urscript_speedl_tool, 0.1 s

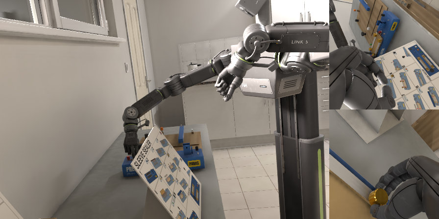R -186 450 1344, 0 100 0, 1 0 -100, 20, tips 12 22 104, 20 55 106, 5 54 105, -8 33 56, -18 33 50. L 161 167 919, -53 82 -22, 9 -21 -97, 0, tips 15 -31 91, 16 -48 92, 6 -37 62, -8 -34 56, -18 -33 50. Base. Camera 535, -2 18 98, 99 13 0

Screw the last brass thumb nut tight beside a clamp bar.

speedl(in_tool([0.000, 0.000, 0.000, 0.00, 0.00, 0.00]), a=5) # right
rq_move(241) # right
set_thumb([0.001, 0.034, -0.018]) # right
set_index([-0.005, -0.022, -0.013]) # right
set_middle([0.001, -0.003, -0.018]) # right
set_ring([0.000, 0.000, -0.017]) # right
set_little([-0.001, 0.000, -0.010]) # right
speedl(in_tool([0.000, 0.000, 0.000, 0.00, 0.00, 0.00]), a=5) # left
rq_move(255) # left
set_thumb([0.000, 0.000, 0.000]) # left
set_index([0.000, 0.000, 0.000]) # left
set_middle([0.000, 0.000, 0.000]) # left
set_ring([0.000, 0.000, 0.000]) # left
set_little([0.000, 0.000, 0.000]) # left
set_base([0.000, 0.000, 0.00])
